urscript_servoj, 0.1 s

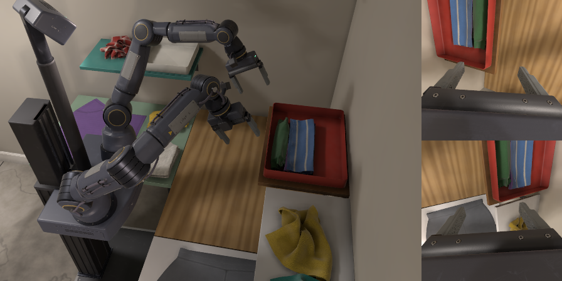R joints -4 45 63 63 -72 88 -36, 578 -9 1284, 49 7 -87, 87 -5 49, 100. L joints 18 22 34 65 -29 70 -85, 592 266 1284, 48 -13 -87, -87 5 -48, 100. Torso joints 594. Base. Camera 647 -918 2154, -13 70 -70, 99 16 -2
servoj([-0.0780, 0.7815, 1.1083, 1.0964, -1.2528, 1.5409, -0.6355]) # right
rq_move(24) # right
servoj([0.3154, 0.3836, 0.5883, 1.1398, -0.5056, 1.2281, -1.4903]) # left
rq_move(23) # left
set_torso([0.594])
set_base([0.000, 0.000, 0.0000])

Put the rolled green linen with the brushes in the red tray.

servoj([-0.0122, 0.7495, 1.1582, 1.2239, -1.2100, 1.5464, -0.5615]) # right
servoj([0.3640, 0.3145, 0.5905, 1.2594, -0.4626, 1.2101, -1.4905]) # left
